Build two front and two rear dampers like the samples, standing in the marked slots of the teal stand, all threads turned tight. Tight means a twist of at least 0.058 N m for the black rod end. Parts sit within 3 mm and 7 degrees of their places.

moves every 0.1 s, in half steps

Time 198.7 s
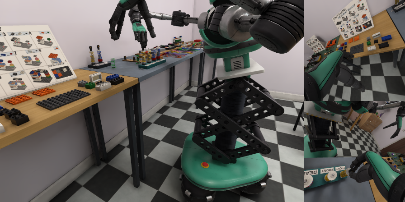C524 R489526516501600500536499407009t515534624i524557626m506558626r490540566l478539559e550488572 L487504390501600500599499487096t515512623i521394624m504394625r487393622l472396602e570500345

Rt500505500i500493500m500494500
Rt500505500m500494500
Rt500502499i500497499m500499499
Rt500508497i499496498m500497498r500500499l501500499
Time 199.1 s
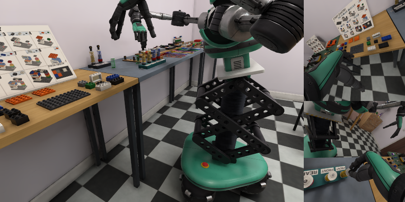C524 R489526516501600500535500406005t515535625i524554627m506554626r490540566l478539559e550488572 L487504390501600500599499487096t515512623i521394624m504394625r487393622l472396602e570500345

Rt501514495i498493497m500495497r500500497l501500497
R501500502501528502500t502517494i498492496m499493496
R500500500501574502500t502515495r500500497e554490552
R501498502501606502500t502515495i498493497m499492496r500500497l500500498
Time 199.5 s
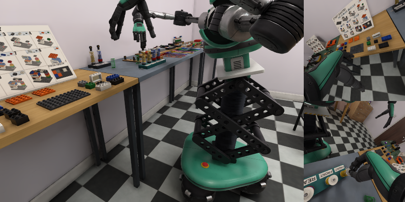C524 R488527516501600501503501400002t515537624i524553625m506555625r490540563l479539556e555487577 L487504390501600500599499487096t515512623i521394624m504394625r487393622l472396602e570500345

R503498500500616500500r500500497l500500498e578472556
R502498499498612501500r500500497l500501498
R500498497498604501500r500500497l500501498e555448523
R499498498500598503500
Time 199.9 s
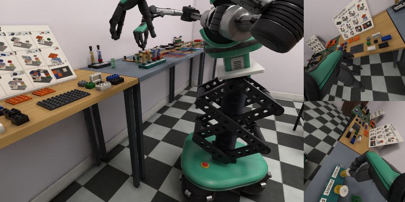C524 R489527516502600501432502427002t515537624i524553625m506555625r490540559l479540554e569480585 L487504390501600500599499487096t515512623i521394624m504394625r487393622l472396602e570500345

R499498498500596503500r500501498l500501498
R500498497498596501500e508446484
R499500498500600500500
R499498498500604500500r499501499l500501499
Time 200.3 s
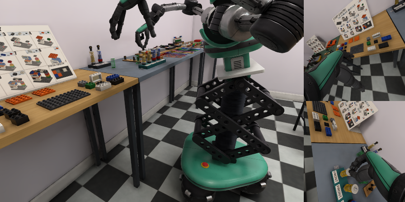C524 R489527516501600500401501489002t515537624i524553625m506555625r491541558l478541552e571469582 L487504390501600500599499487096t515512623i521394624m504394625r487393622l472396602e570500345

R497498500501610502500e455446441
R497498500501614502500
R497498500502616499500r500501499l500500499e436456413
R499500498502616499500t501515495i499493498
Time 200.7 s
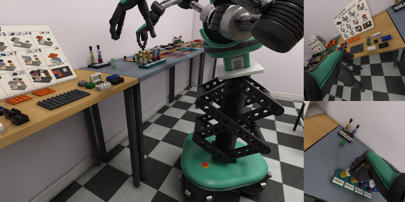C524 R488527517501600500423501564002t515537624i524553625m506555625r490542556l478542551e561459569 L487504390501600500599499487096t515512623i521394624m504394625r487393622l472396602e570500345

R500500500502618499500t501507498i499497499m500496498e436484406
R500500500502618499500t500499500i499500500m500501500r500499501l500500501
R502498499500588497500t500499500i499501500l500500501
R500498497500542497500t500498500i500503500m500501500
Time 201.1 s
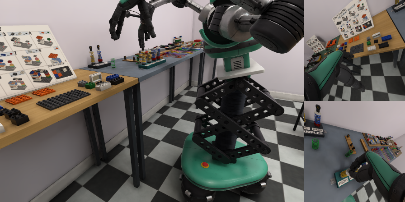C524 R487526517500600500483500598006t515535625i523554626m506557626r490541557l478542552e549458553 L487504390501600500599499487096t515512623i521394624m504394625r487393622l472396602e570500345

R499500498499482498500t500498500i501503500m500502500
R500500497499428498500t500497500i500504500m500503500e530492543
R503500498500396500500t500492500i500511500m500509500r500500503l500500501
R505500496500388500500i500510500m500509500r500499504l501497503e559502581
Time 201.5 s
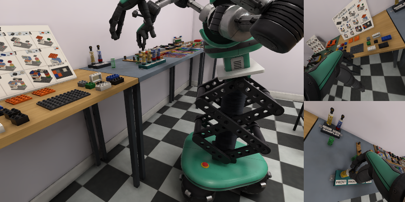C524 R487527516501600500444500583014t515531625i523559626m506560626r490541558l478542552e554458560 L487504390501600500599499487096t515512623i521394624m504394625r487393622l472396602e570500345

R505498496500386500500t500496500l501499503
R503498498500386500500r500501504l501498505e565530586
R504500499500386500500i500501500r500501504
R506500501499388498500r500500504l500499504
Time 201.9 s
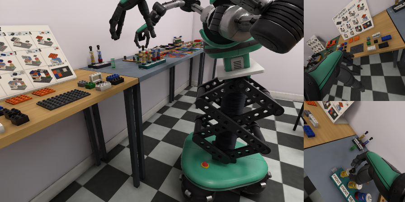C524 R488527516501600501401501515025t515527625i524566626m506567626r490541563l478539557e567464577 L487504390501600500599499487096t515512623i521394624m504394625r487393622l472396602e570500345

R504500502497394500500r500500502l500500502e540552553
R501498502497400500500r500499501
R501498502497402500500r500500501
R501500502497402500500e482582516
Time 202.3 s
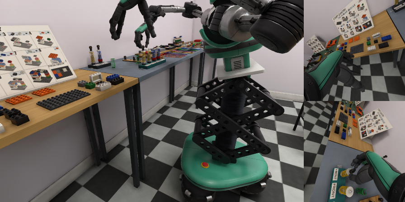C524 R489526516501600501422502438025t515527625i524567626m506567626r490540566l478539559e572474585 L487504390501600500599500487096t515512623i521394624m504394625r487393622l472396602e570500345

R501500504497402500500
R502502506499396498500
R500500503499390498500t500503500i500498500m500498500
R501500502499386498500t500506500i500494500m500494500
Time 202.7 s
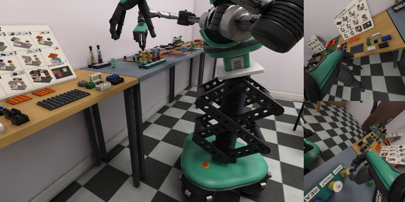C524 R489527517501600501486501401023t515528625i524566626m506566626r490541566l478539559e563487582 L487504390500600500599500487096t515512623i521394624m504394625r487393622l472396602e570500345

R501500502499388498500
R500500500499422498500t500505500i500494500m500494500e447506450
R500500500499466498500t500505500i500494500m500494500
Rt500505500i500494500m500494500
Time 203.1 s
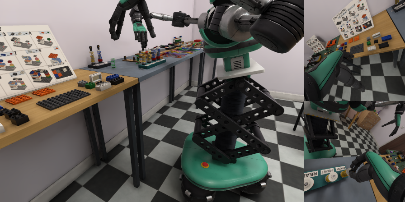C524 R489526517501600500531499405008t515535625i524558626m506558626r490541566l478539559e552490573 L487504390501600500599499487096t515512623i521394624m504394625r487393622l472396602e570500345

Rt500505500i500494500m500494500
R500500500i500494500m500494500
Rt500505499i499497499m500498499
Rt501511496i499496498m500496497r500500498l501500499
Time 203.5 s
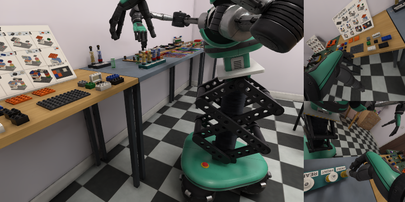C524 R489526517501600500531500405004t515536625i524554626m506555626r490541566l478539559e552490573 L487504390501600500599499487096t515512623i521394624m504394625r487393622l472396602e570500345

R500500500500502500500t502517494i498495497m500494496r500500497l501500497
R500500500500518500500t502516494i498493497m499493496
R502500499501554502500t502516495i498491497m499491496r500500497
R502500499501584502500r500500497l501500498e561490554
